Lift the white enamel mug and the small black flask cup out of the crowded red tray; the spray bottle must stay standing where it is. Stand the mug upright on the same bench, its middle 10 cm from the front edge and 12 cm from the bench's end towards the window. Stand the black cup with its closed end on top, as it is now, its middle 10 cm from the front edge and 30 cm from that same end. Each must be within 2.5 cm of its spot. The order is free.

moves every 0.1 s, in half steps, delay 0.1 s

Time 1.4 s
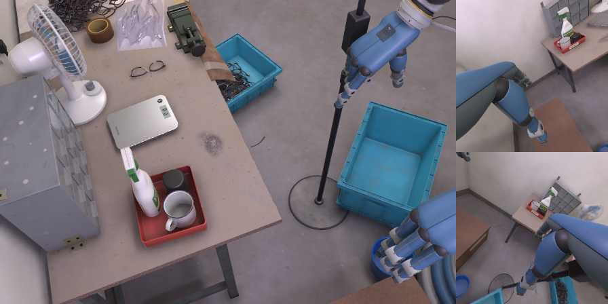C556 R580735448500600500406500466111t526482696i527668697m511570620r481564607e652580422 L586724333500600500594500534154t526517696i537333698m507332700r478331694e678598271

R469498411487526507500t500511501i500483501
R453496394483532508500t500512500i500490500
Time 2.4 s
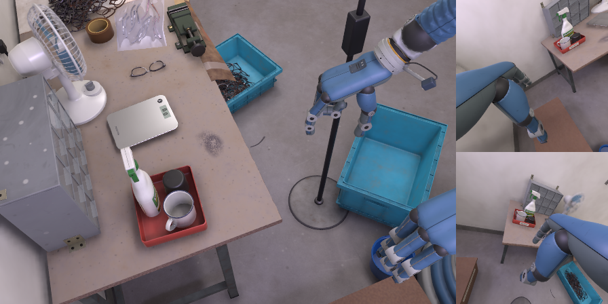C556 R549736417490598482401491506070t527509698i527638700m511570619r481565606e646588401 L586725334500600500594500534154t526517696i537333698m507332700r478331694e678598272

R367490465488524511500t500497500i500505500r500500502
R366490463488524511500
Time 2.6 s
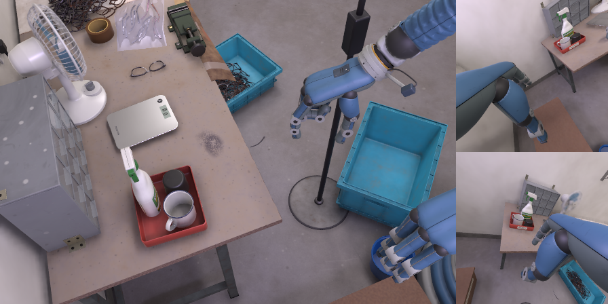C556 R538735414487597479401490513058t527516698i527631700m511570617r481565604e642590402 L586724334500600500594500534154t526517696i537333698m507332700r478331694e679598272

R366490463488524511500e436562472
R364490463488524511500
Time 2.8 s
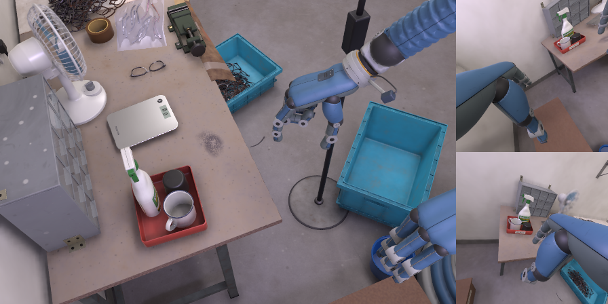C556 R527735410484596477403489520068t527511698i527638700m511570620r481565606e637593403 L586724333500600500594500534154t526517696i537333698m507332700r478331694e679598272

R365490465489524513500
R365492465489526513500
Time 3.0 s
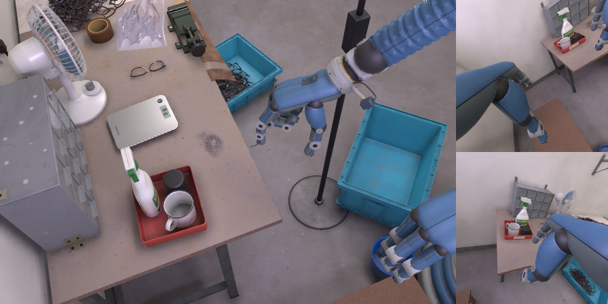C556 R513735406481595474405488528069t527510698i527639700m511570620r481565607e631599402 L586724333500600500594500534154t526517696i537333698m507332700r478331694e679598272

R365492465490526510500
R365492465490526510500
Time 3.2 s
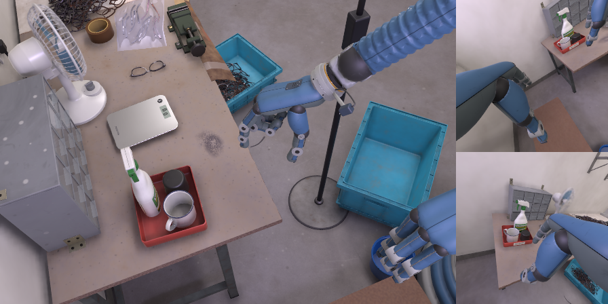C556 R504734404478594473406488533069t527510698i527639700m511570620r481565607e628601402 L586724333500600500594500534154t526517696i537333698m507332700r478331694e679598272

R364490463490524510500
R365492465489524513500
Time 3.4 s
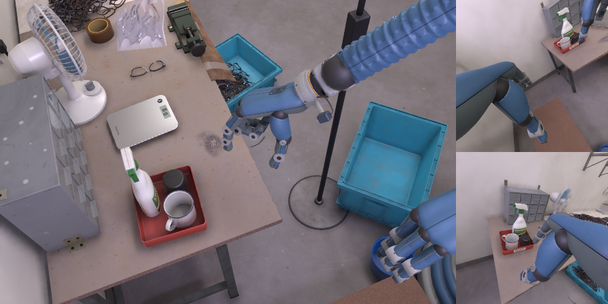C556 R493734401475593471409488540069t527510698i527639700m511570620r481565607e623606402 L586724333500600500594500534154t526517696i537333698m507332700r478331694e679598272

R367492465489524513500
R367492465489526513500
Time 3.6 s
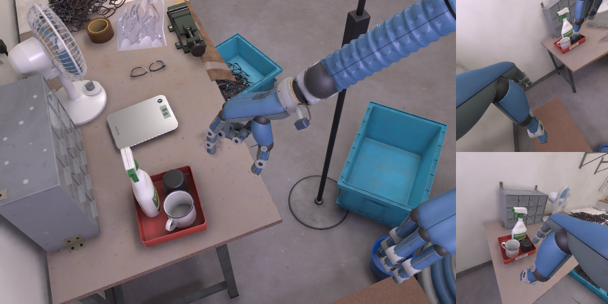C556 R481734398472591470412488546069t527510698i527639700m511570620r481565607e618612402 L586724334500600500594500534154t526517696i537333698m507332700r478331694e679598272

R369492466491524512500
R375492467491524512500
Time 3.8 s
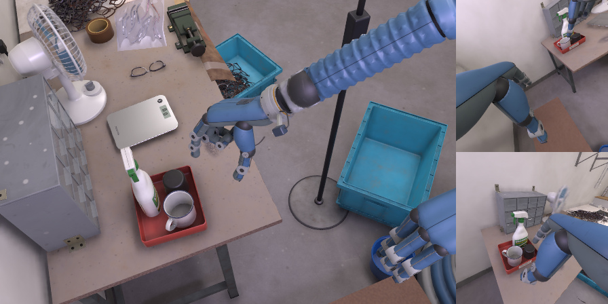C556 R470734395469590469416489553069t527510698i527639700m511570620r481565607e614619402 L586724334500600500594500534154t526517696i537333698m507332700r478331694e679598272

R397492472492520510500e443618495
R424492481494514510500e454602496
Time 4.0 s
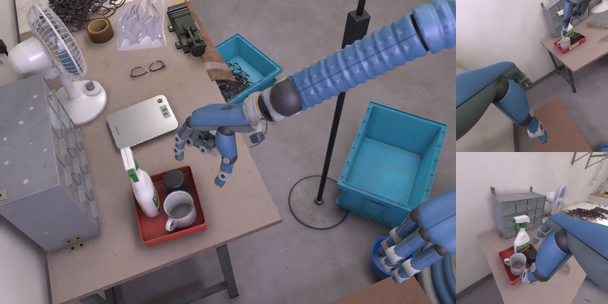C556 R459734392466588469419489558069t527510698i527639700m511570620r481565607e609628401 L586724333500600500594500534154t526517696i537333698m507332700r478331694e679598272

R455490490496510509500e470572497
hold
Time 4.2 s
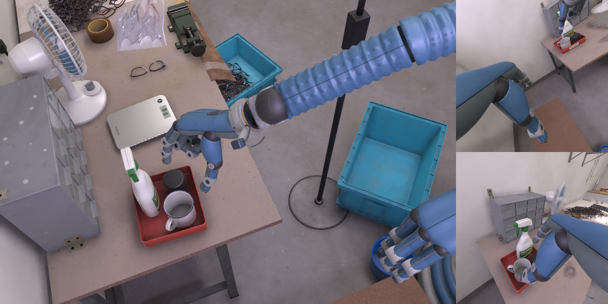C556 R452734389464588468422490562069t527510698i527639700m511570620r481565607e605635402 L586724333500600500594500534154t526517696i537333698m507332700r478331694e679598272

hold
hold
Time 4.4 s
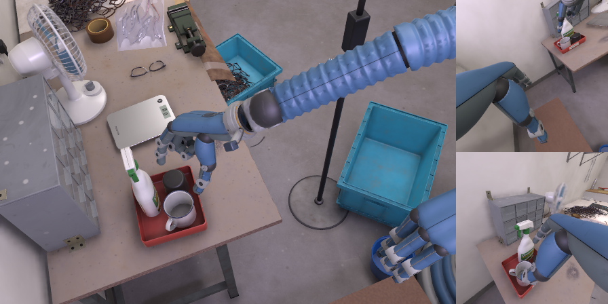C556 R449733389462587468424490564069t527510698i527639700m511570620r481565607e604637401 L586724334500600500594500534154t526517696i537333698m507332700r478331694e679598272

R502496500501500504500
hold
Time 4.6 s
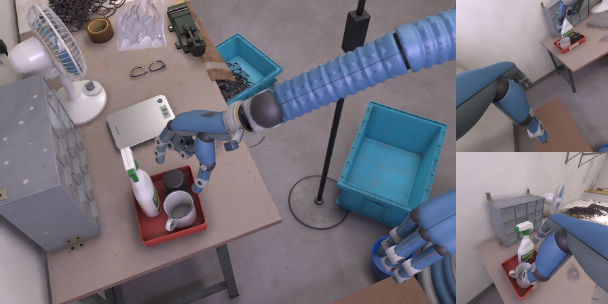C556 R449733389460586468424489564069t527510698i527639700m511570620r481565607e604637400 L586724333500600500594500534154t526517696i537333698m507332700r478331694e679598272

hold
R504500499 L504502499
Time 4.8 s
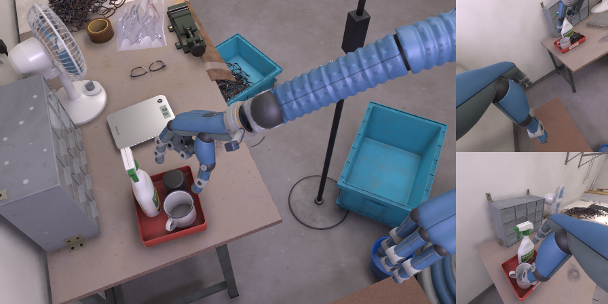C556 R448733389460586468424488564069t527510698i527639700m511570620r481565607e604638400 L586724333500600500594500534154t526517696i537333698m507332700r478331694e679598272

R506512499e488542509 L504514499e489528498
R506532499e488560509 L504532499e489546498
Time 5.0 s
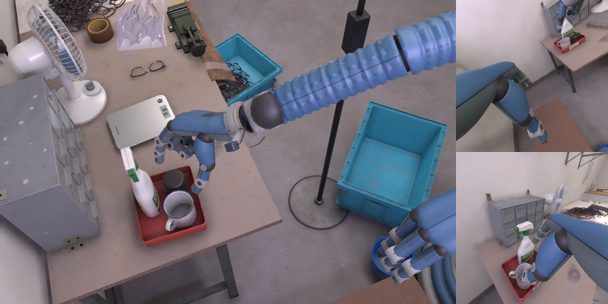C556 R448733389460586469424488564069t527510698i527639700m511570620r481565607e604638399 L586724334500600500594500534154t526517696i537333698m507332700r478331694e679598272

R506552499e487578507 L502552500e488564501
R504564499e487588505 L502564500e486570501
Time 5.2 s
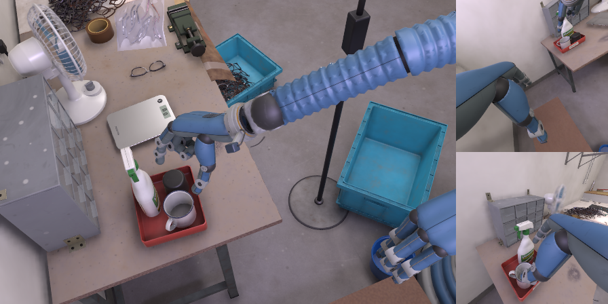C556 R449735389460586469424488564069t527510698i527639700m511570620r481565607e604640400 L586727334500600500594500534154t526517696i537333698m507332700r478331694e679600272

R502562500e487586505 L502564500e486570501
R504554499e487582507 L504556499e487568499
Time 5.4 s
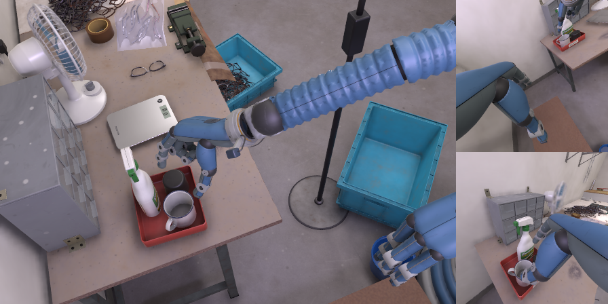C556 R449740389460586469424488564069t527510698i527639700m511570620r481565607e604645399 L586732334500600500594500534154t526517696i537333698m507332700r478331694e678605272

R504546499e490576509 L504548499e491564498
R505532497e492568510 L503534497e495558497
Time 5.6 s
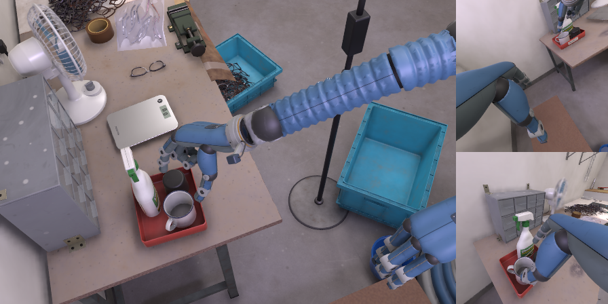C556 R448746389460586469424488564069t527510698i527639700m511570620r481565607e604650399 L586737334500600500594500534154t526517696i537333698m507332700r478331694e678610272

Re490552510
L502506498
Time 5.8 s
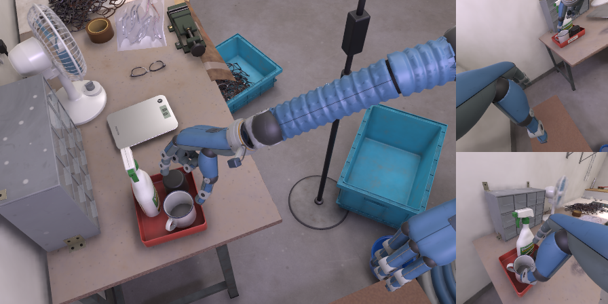C556 R449750389459586469424488564069t527510698i527639700m511570620r481565607e604654399 L586741334500600500594500534154t526517696i537333698m507332700r478331694e678614272

L502498500
R504496499
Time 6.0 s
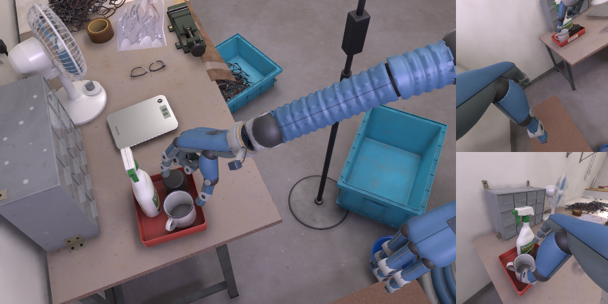C556 R449750389459586469424488564069t527510698i527639700m511570620r481565607e604655400 L586742333500600500594500534154t526517696i537333698m507332700r478331694e679616272

hold
hold
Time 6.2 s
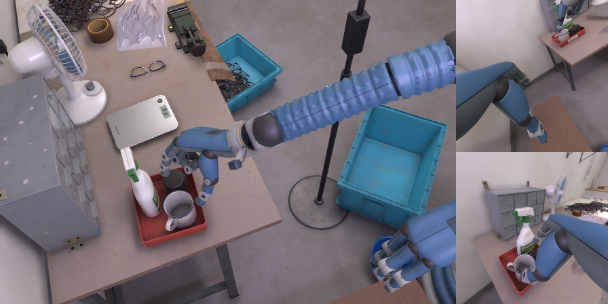C556 R449750389459586469424488564069t527510698i527639700m511570620r481565607e604656400 L586742334500600500594500534154t526517696i537333698m507332700r478331694e679616272

R497522495
R490546490
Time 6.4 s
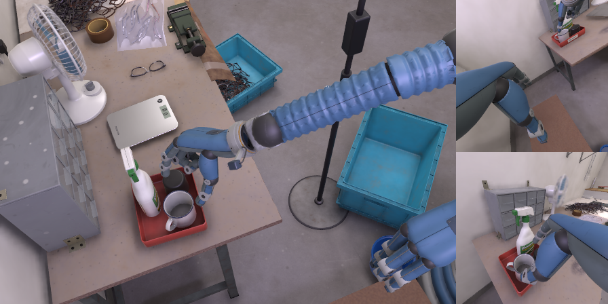C556 R448751389459586469424488564069t527510698i527639700m511570620r481565607e604656400 L586742334500600500594500534154t526517696i537333698m507332700r478331694e679616272

R482574486
R478586483
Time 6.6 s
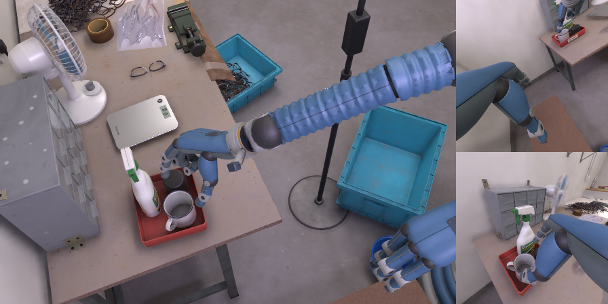C556 R448753389460586469424488564069t527510698i527639700m511570620r481565607e603658400 L586742334500600500594500534154t526517696i537333698m507332700r478331694e679616272

R480578484
R485562487
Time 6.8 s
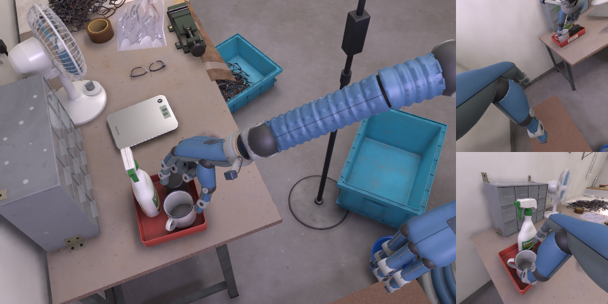C556 R446761387460586469424488564069t527510698i527639700m511570620r481565607e601665400 L586742333500600500594500534154t526517696i537333698m507332700r478331694e679616272

R490544490
R494532493
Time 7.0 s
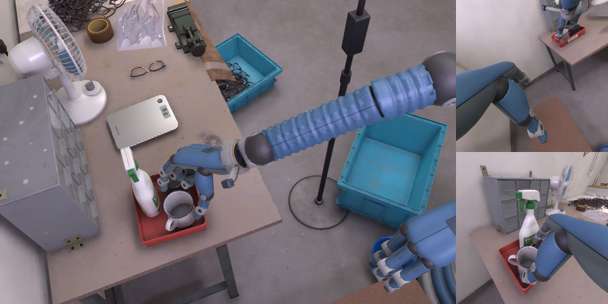C556 R444767386460586469424488564069t527510698i527639700m511570620r481565607e599672399 L586742334500600500594500534154t526517696i537333698m507332700r478331694e679616272

R499520494
R502510498
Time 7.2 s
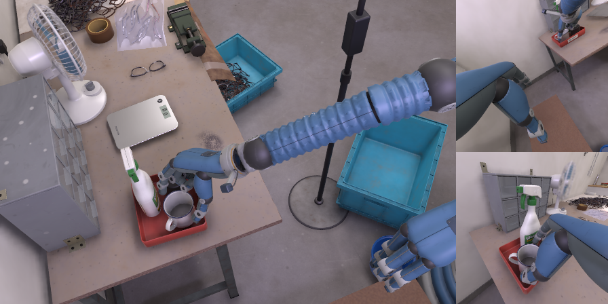C556 R443771385460586469424488564069t527510698i527639700m511570620r481565607e598677399 L586742334500600500594500534154t526517696i537333698m507332700r478331694e679616272

hold
Rt500504500i500497500
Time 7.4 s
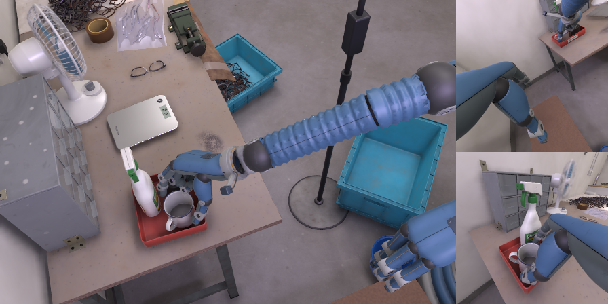C556 R442772385460586469424488564069t527510698i527639700m511570620r481565607e598678399 L586742334500600500594500534154t526517696i537333698m507332700r478331694e679616272

Rt500511500i500490500
Rt500511500i500490500
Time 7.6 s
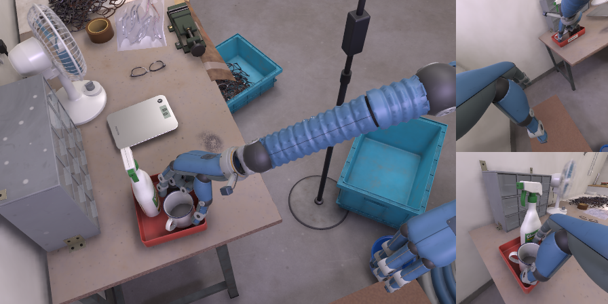C556 R442772385460586469424488564068t527511698i527639700m511570620r481565607e598678399 L586742334500600500594500534154t526517696i537333698m507332700r478331694e679616272

Rt500510500i500489500
Rt500497500i500488500
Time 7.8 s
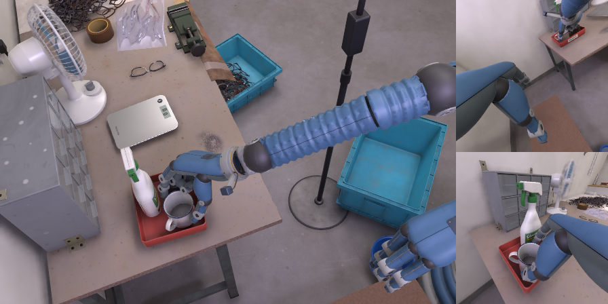C556 R442772385459586469424488564056t527519698i527631700m511570620r481565607e598678399 L586742333500600500594500534154t526517696i537333698m507332700r478331694e679616272

Ri500488500
Rt500504499i500497499m500500499r500500499
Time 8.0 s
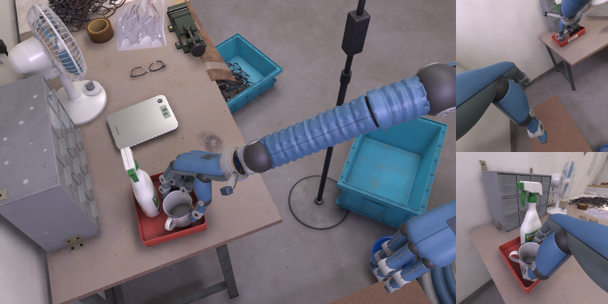C556 R442772385459586469424488564052t527520698i527626700m511570620r481565607e598678399 L586742333500600500594500534154t526517696i537333698m507332700r478331694e679616272

Rt500520498i501493498m500500495r500500496
Rt501530497i502484497m500499495r500500495
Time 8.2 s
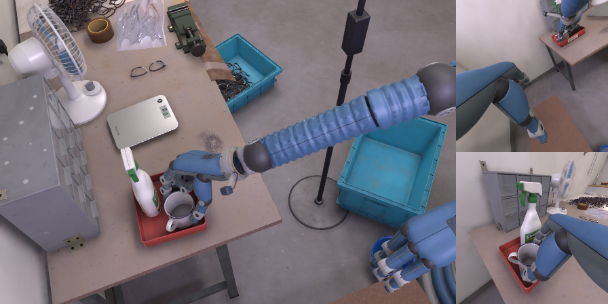C556 R442772385459586469424488564053t527516698i527621700m511570620r481565607e598678399 L586742334500600500594500534154t526517696i537333698m507332700r478331694e679616272

Rt502527497i503478497m500499495r500500495
R505490497t502527496i503473496m500500495r500500495
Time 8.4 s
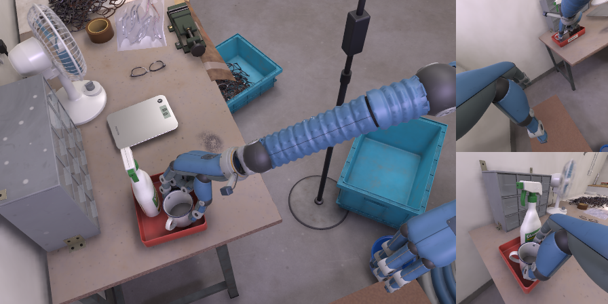C556 R442772385460586469424488564049t526523698i526625699m511570616r481565603e598678399 L586742333500600500594500534154t526517696i537333698m507332700r478331694e679616272

R506474499m500500495r500500495
R505452497m500500495r500501496
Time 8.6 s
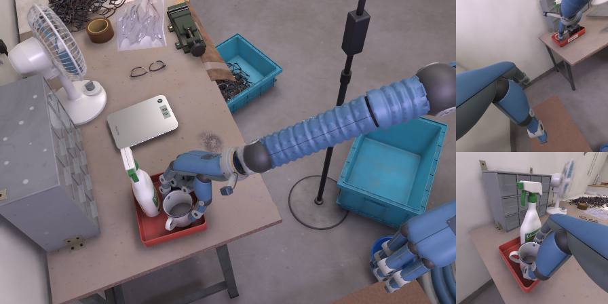C556 R442772385460586469424488564048t526523698i527625699m511570613r481565600e598678399 L586742334500600500594500534154t526517696i537333698m507332700r478331694e679616272

R504430499m500500495r500501496
R505418497m500500495r500501496
